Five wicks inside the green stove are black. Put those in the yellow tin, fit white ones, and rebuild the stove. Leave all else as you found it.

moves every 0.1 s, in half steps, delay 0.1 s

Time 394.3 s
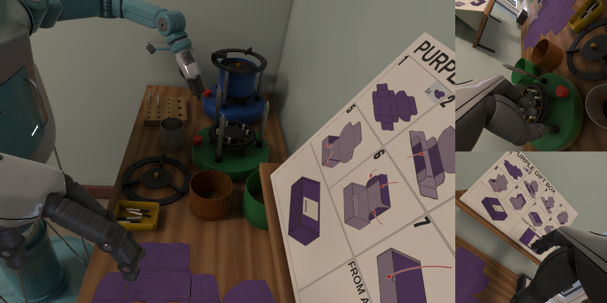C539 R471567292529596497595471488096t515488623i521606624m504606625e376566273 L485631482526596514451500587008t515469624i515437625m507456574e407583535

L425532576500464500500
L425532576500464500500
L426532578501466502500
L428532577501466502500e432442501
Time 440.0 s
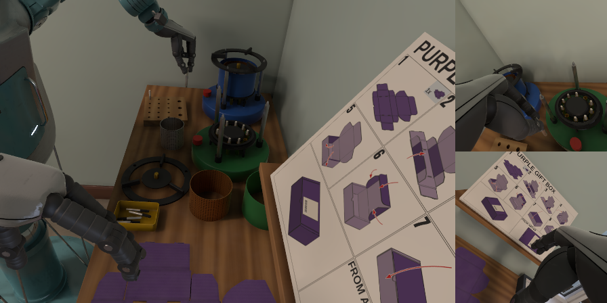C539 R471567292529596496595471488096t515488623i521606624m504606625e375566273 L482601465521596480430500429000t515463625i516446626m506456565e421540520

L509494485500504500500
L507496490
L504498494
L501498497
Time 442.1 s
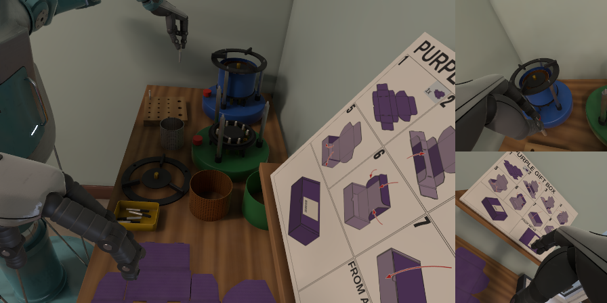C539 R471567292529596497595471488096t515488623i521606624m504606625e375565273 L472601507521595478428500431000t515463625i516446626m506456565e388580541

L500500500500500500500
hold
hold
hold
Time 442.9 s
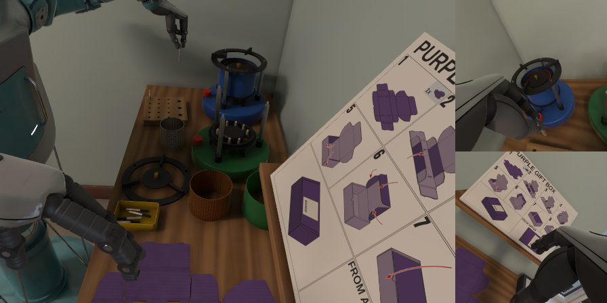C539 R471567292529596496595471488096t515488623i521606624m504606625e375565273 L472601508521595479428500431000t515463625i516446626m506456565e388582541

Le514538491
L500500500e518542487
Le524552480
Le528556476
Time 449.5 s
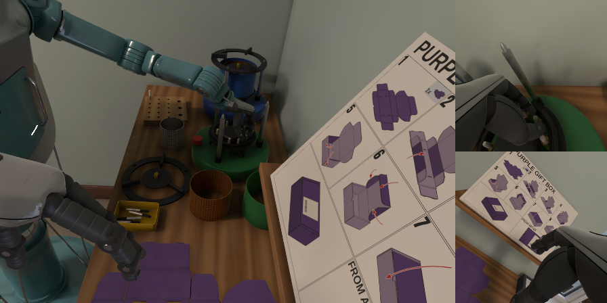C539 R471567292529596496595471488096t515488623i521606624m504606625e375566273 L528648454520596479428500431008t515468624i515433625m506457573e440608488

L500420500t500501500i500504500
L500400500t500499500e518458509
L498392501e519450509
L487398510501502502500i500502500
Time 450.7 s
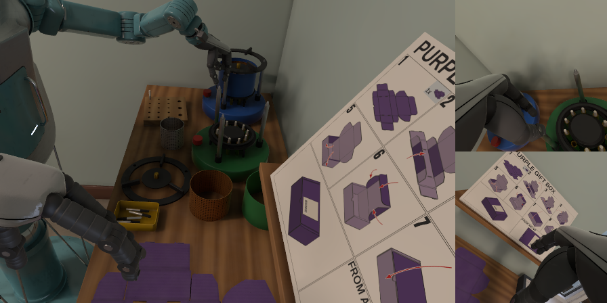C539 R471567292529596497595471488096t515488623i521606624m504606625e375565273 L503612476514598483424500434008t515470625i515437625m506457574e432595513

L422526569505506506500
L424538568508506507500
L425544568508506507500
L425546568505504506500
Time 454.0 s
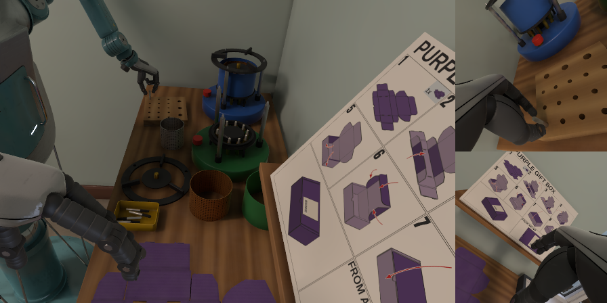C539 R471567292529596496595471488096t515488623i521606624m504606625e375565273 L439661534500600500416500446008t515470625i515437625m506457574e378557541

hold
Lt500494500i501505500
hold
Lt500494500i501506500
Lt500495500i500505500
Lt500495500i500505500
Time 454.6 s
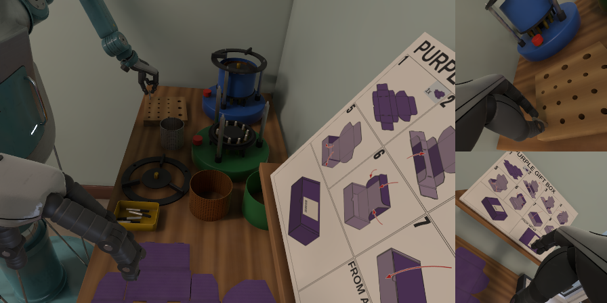C539 R471567292529596496595471488096t515488623i521606624m504606625e375565273 L439661534500600500416500446001t515465625i516441626m506457574e378557541

Lt500498499i500502499
Lt500495498i501506498m500500499
Lt501493497i502507497m500500497
L500492500t501492498i501508498
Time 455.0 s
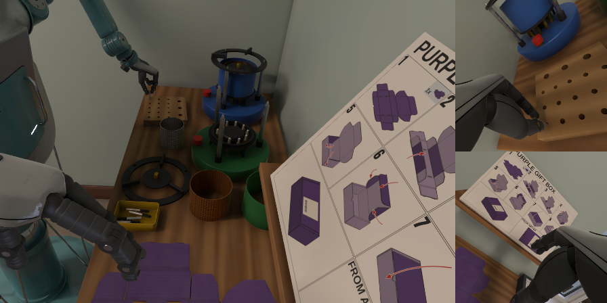C539 R471567292529596496595471488096t515488623i521606624m504606625e375565273 L439661534500600500416500446000t515463625i516444626m506457574e378557541

L500476500m500500497
L500452500m500500497
L500424500t501494498i501506498m500500497
L511418490t501496498i501504498m500500497
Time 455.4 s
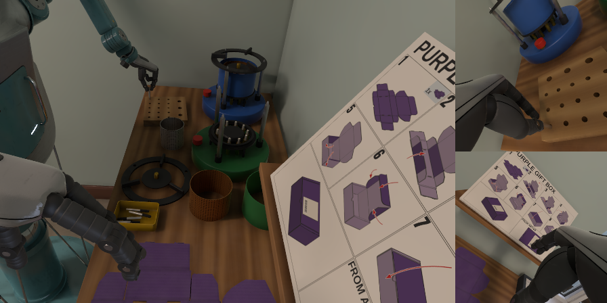C539 R471567292529596496595471488096t515488623i521606624m504606625e375565273 L439656534500600500416500446000t515462625i516445626m506456570e376553540

L528432476
L549454458
L568470442498498501500
L578480431
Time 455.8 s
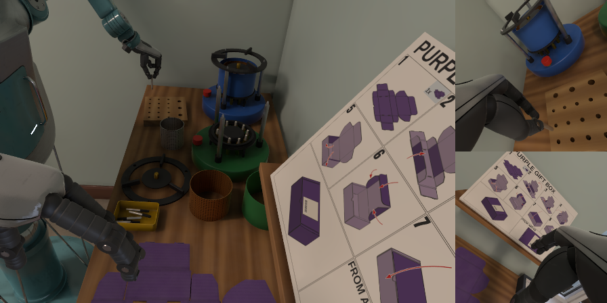C539 R471567292529596496595470488096t515488623i521606624m504606625e375565273 L443643530501600500416501446000t515462624i516445625m506456567e375544537

L582482429500498500500
L582480429
L581478427500496500500t500495499i500505499m500500501
L577472429t500494499i500506499m500499500
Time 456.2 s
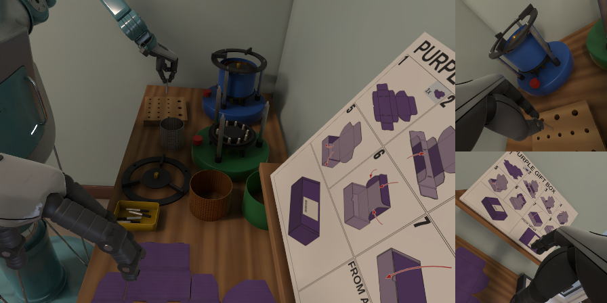C539 R471567292529596496595471488096t515488623i521606624m504606625e375565273 L462638514500600500417500445000t515462624i516445625m506456567e386561541

L572460432500496500500
L564446433t501496499i501505498m500500499
L557432436502496499500
L546420443i501504498m500500501
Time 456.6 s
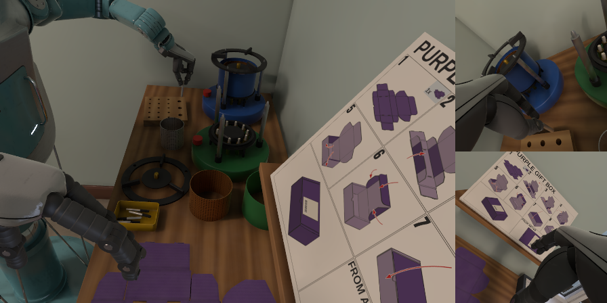C539 R471567292529596496595471488096t515488623i521606624m504606625e375565273 L477629499499600499418499443000t515462625i516445626m506456567e403587536

L536412450500496500500m500500501e586514447
L531408453e577478458
L531406453500498500500e574450459
L541416450500496500500e570436457
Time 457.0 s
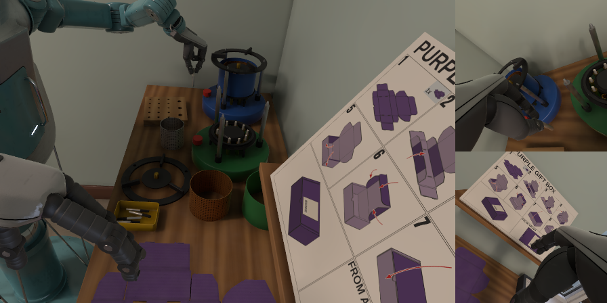C539 R471567292529596496595471488096t515488623i521606624m504606625e375566273 L484614489500600499419499441000t515462624i516445625m507456568e421591525

L558436445e568438447
L573462440500498500500e563446440
L581488441e554450440
L573518453501498497500e537468452
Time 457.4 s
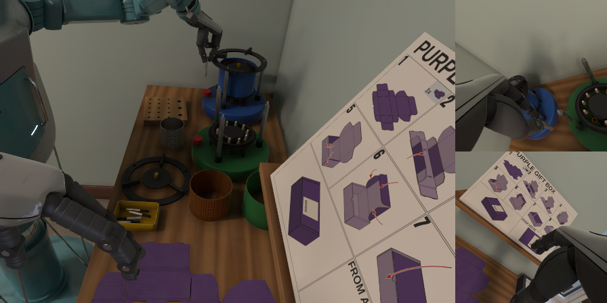C539 R471567292529596496595470488096t515488623i521606624m504606625e375566273 L497597476499600500421499439000t515462624i516444625m507456568e436578514

L554544469t501494498i501506498
L532556483499500498500m500500499
L516552492t501493498i501507498m500500498
L510534498t500495499i500505499
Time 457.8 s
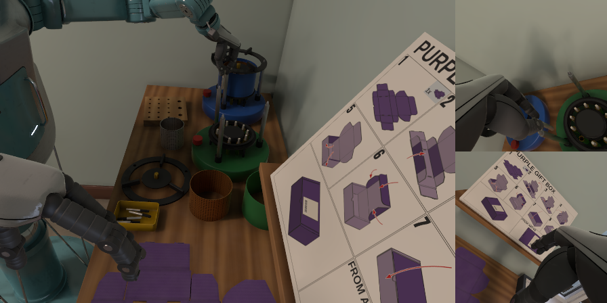C539 R471567292529596496595471488096t515488623i521606624m504606625e375566273 L508604469499600500421499438000t515462624i517445625m507456568e442576506

Lt500496499i500504499m500501500
L500504500m500500501
Lt501496499
Lm500500501
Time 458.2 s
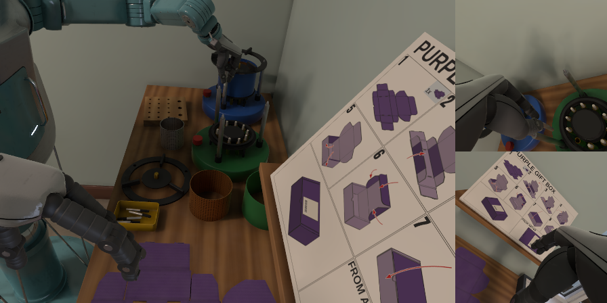C539 R471567292529596496595471488096t515488623i521606624m504606625e375566273 L510609469499600500421499438000t515462624i516444626m507456567e442578505

L500502500
L500514496
L500532491
L499562489
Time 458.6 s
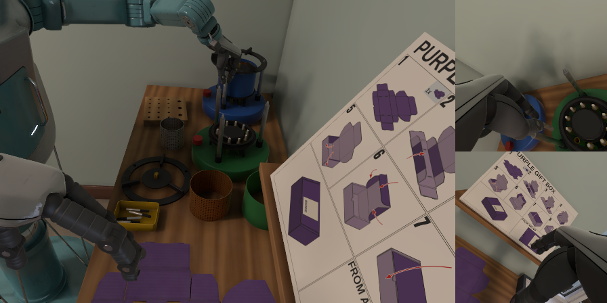C539 R471567292529596496595471488096t515488623i521606624m504606625e375566273 L510610468499600500421499438000t515462625i516444626m507456567e441579505

L500586491
L500596496e492538502
L499590498e492532502
L498568501
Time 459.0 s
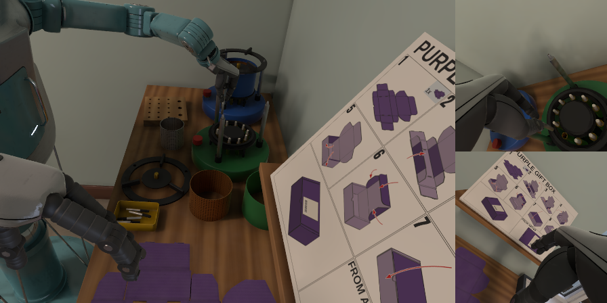C539 R471567292529596496595471488096t515488623i521606624m504606625e375566273 L510626466499600500421499438000t515462625i516444626m507456567e441586505

L500544500
L500532500
L500530500
L497538499
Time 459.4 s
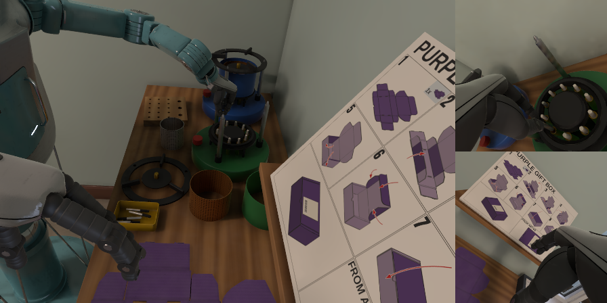C539 R471567292529596496595471488096t515488623i521606624m504606625e375566273 L509637466499600500421499438000t515462625i516444626m507456567e439590505

L495546498
L495546498
L496536500
L497522499
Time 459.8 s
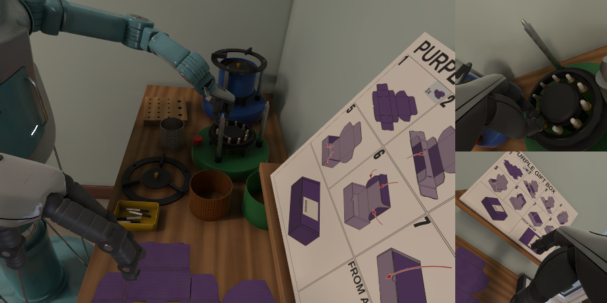C539 R471567292529596496595471488096t515488623i521606624m504606625e375566273 L509646466499600500421499438000t515462625i516444626m507456567e438594504

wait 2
Lt500497499i501504499
Lt500499500i500501500
Lt500501500i500499500
Lt500502500i500499500
Lt500503500i500498500
Lt500503500i500498500
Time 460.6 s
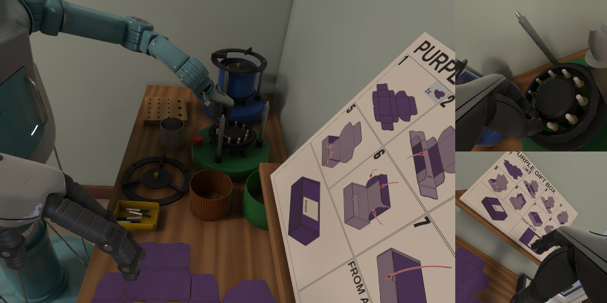C539 R471567292529596496595471488096t515488623i521606624m504606625e375566273 L508649466499600500421499438000t515463624i516443626m507456568e438596504

Lt500507500i499494499m500500501
Lt500508500m500501503
Lt499508500i499496500m500501504
Lt498507500
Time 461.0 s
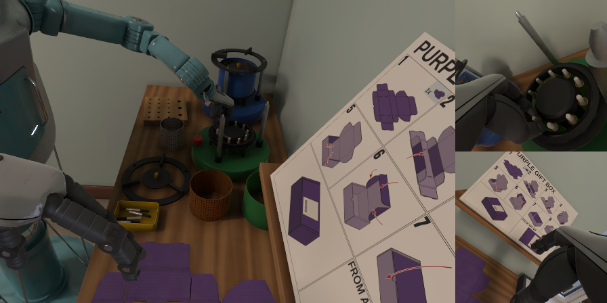C539 R471567292529596496595471488096t515488623i521606624m504606625e375566273 L508649466499600500421499438004t517467624i515438625m507457570e438596504

Lt498506501m500500502
Lt497506501m500500502
L498498501
L498486501m500499502
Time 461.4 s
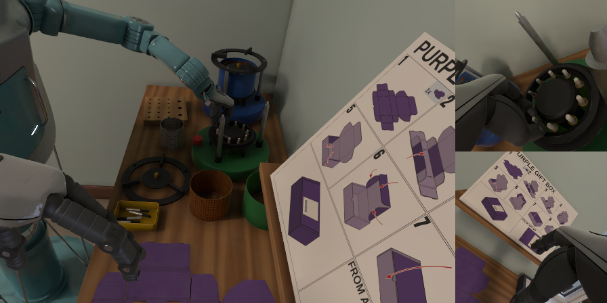C539 R471567292529596496595471488096t515488623i521606624m504606625e375566273 L509648466500600500421499438007t517469624i515437626m507457573e438596504

L498466501t496505501
L500434500e506468508
L500410500t499498501e510458507
L500400500500504500500t501496500e508456507
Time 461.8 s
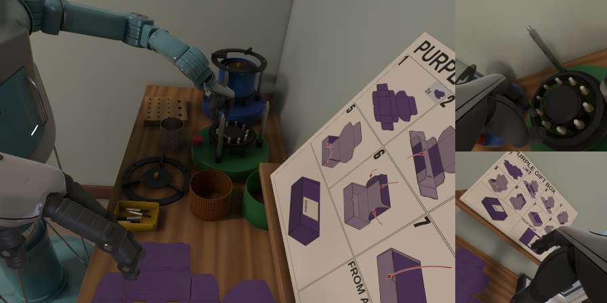C539 R471567292529596496595471488096t515488623i521606624m504606625e375566273 L508641466499600500421499438012t513474625i515437626m507456574e439592505

L498404501500510500500t502496500e503460512
L494422501500522500500e494466520
L488442503500532500500
L483456506500538500500
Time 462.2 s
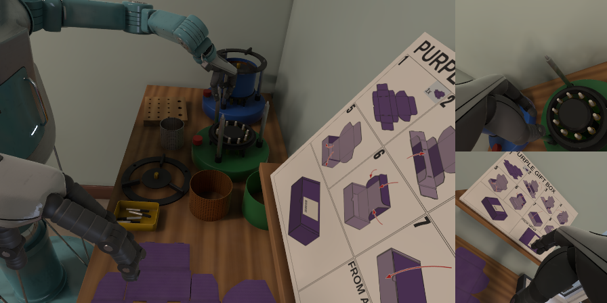C539 R471567292529596497595471488096t515488623i521606624m504606625e375566273 L507621466500600500415500448008t515470625i515437626m507456574e439584508

L477464506500538500500
L475470507500538500500
L473476508500538500500
L471490509500538500500
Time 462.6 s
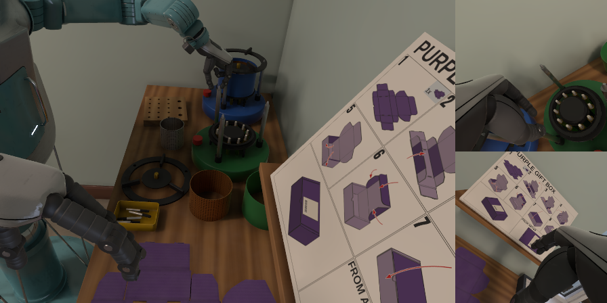C539 R471567292529596497595471488096t515488623i521606624m504606625e375565273 L503613468500600500404500473008t515470625i515437626m507456574e434581516

L469506510498538501500
L471516509498536501500
L475520507500536500500
L477524506500538500500
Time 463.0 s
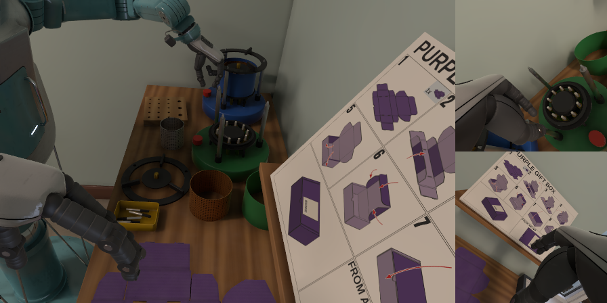C539 R471567292529596497595471488096t515488623i521606624m504606625e375565273 L497614469500600500400500497008t515470625i515437626m507456574e426580524

L477524506500538500500
L475522507498538501500
L476522509498538501500
L477522508500538500500
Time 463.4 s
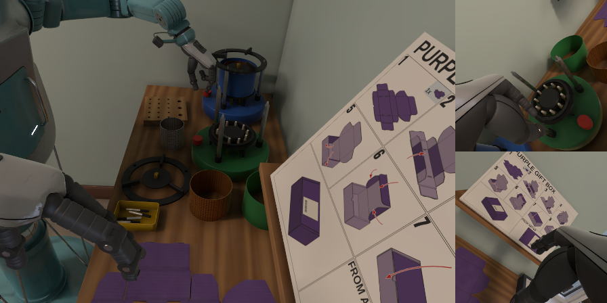C539 R471567292529596497595471488096t515488623i521606624m504606625e375565273 L491619471500600500404500528008t515470625i515437626m507456574e418581529

L477522506500538500500
L475522507500536500500
L476522509500536500500
L476522509501538502500
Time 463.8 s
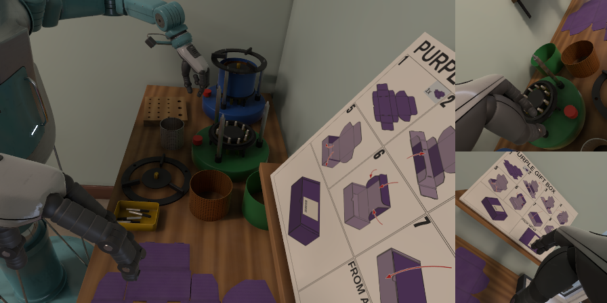C539 R471567292529596497595471488096t515488623i521606624m504606625e375565273 L487623472501600500414500550008t515470625i515437626m507456574e412580533

L475524507501538502500
L473526508500538500500
L473526508500538500500
L471526509500538500500
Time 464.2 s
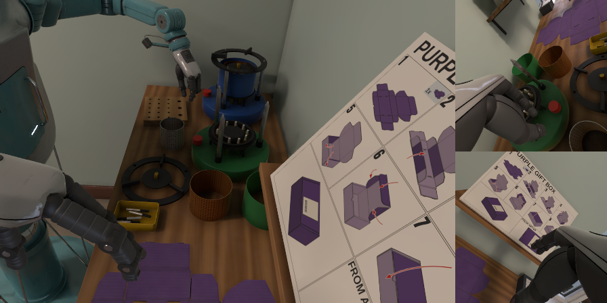C539 R471567292529596497595471488096t515488623i521606624m504606625e375565273 L480629474500600500433500574008t515470625i515437626m507456574e408580535

L469528510500538500500
L467530509500538500500
L467530509500536500500
L473524508500528500500
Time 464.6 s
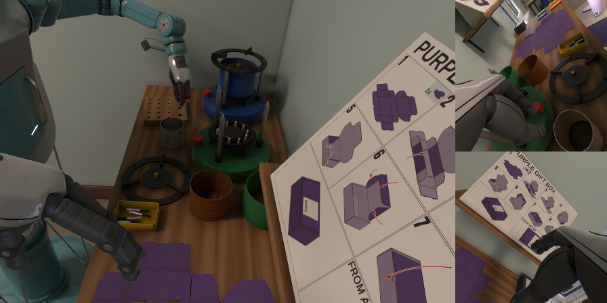C539 R471567292529596497595471488096t515488623i521606624m504606625e375565273 L474635476500600500456500590008t515470625i515437626m507456574e405581536

L483516506500518500500
L491508504
L496504502501502502500
hold
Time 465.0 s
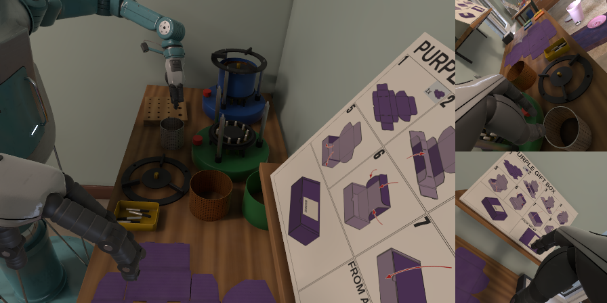C539 R471567292529596496595471488096t515488623i521606624m504606625e375565273 L471638477501600500466500594008t515470625i515437626m507456574e404581537

hold
hold
L500502500t500504500i500496500
L499504498t500510500i500490500
L499510498t500515500i500485500
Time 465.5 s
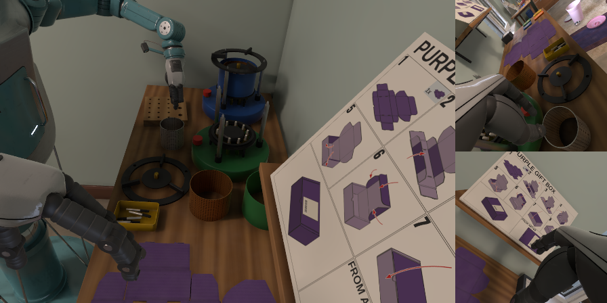C539 R471567292529596496595471488096t515488623i521606624m504606625e375565273 L470639477500600500466500594011t515472625i515435626m507456574e404581537

L497516497t500517500i500483500
L497522497t500518500i500482500
L497526497t500518499i500482499
L496530495t500519499i500482499e504502498
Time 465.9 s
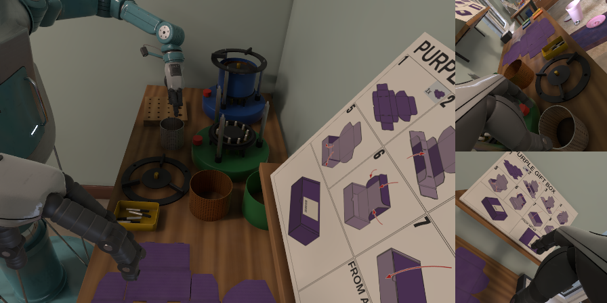C539 R471567292529596496595471488096t515488623i521606624m504606625e375565273 L470642477500600500466500594042t515492625i515413626m507456574e404582536

L496536495t500518498i500484498e505502497
L496536495
L497536497
L497534497
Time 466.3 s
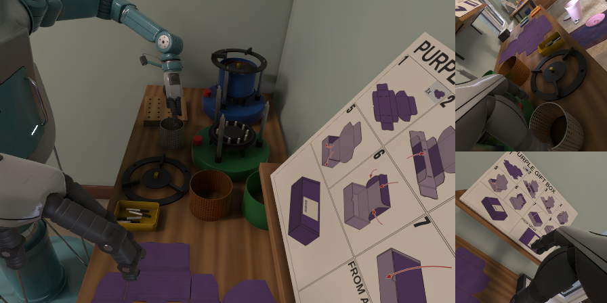C539 R471567292529596496595471488096t515488623i521606624m504606625e375565273 L469650476500600500466500594071t515512623i515395624m507456574e405583536

L497530497
L499522498
L500518500
L500516500
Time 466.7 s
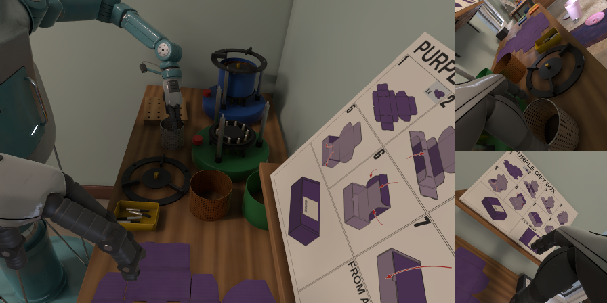C539 R471567292529596496595471488096t515488623i521606624m504606625e375565273 L469655475500600500466500594072t515513623i515395624m507456574e406585535

L499514498
L500512500
L500512500
L500510500
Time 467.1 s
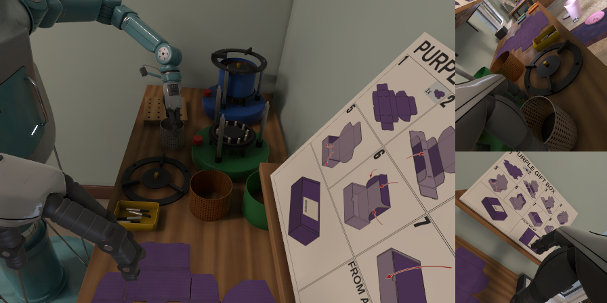C539 R471567292529596496595471488096t515488623i521606624m504606625e375565273 L469658475500600500466500594072t515513623i515395624m507456574e406586535

L500508500
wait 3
Lt500495501i500504501
hold
Lt500494501i500504501
Lt500493501i500507501
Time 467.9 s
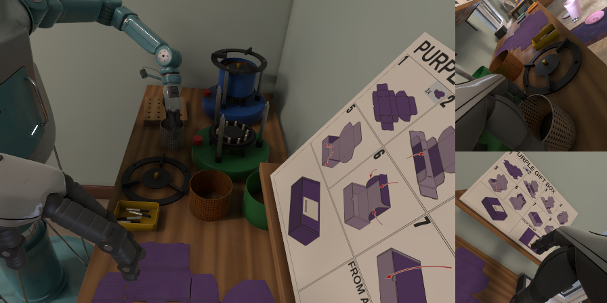C539 R471567292529596496595471488096t515488623i521606624m504606625e375565273 L468660475500600500466500594066t515508624i515398625m507456574e407587535

Lt500493500i500507500
Li500506500
Lt500496500i500504500
Lt500494500i500506500
Lt500494500i500502500
Lt500495501i500504501
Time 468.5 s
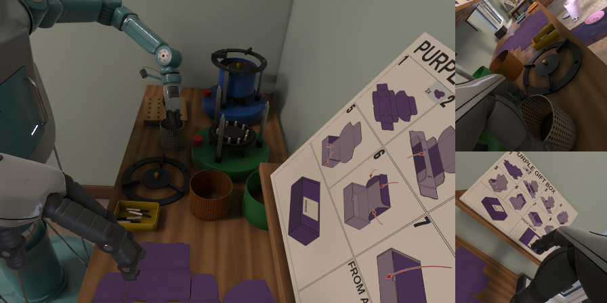C539 R471567292529596496595471488096t515488623i521606624m504606625e375565273 L469660475500600500466500594053t515500624i515407625m507456574e407587535

Lt500488501i500512501m500500497
Lt501481500i501521500
L500492500t501479500i501522500m500500497
L500480500m500500497
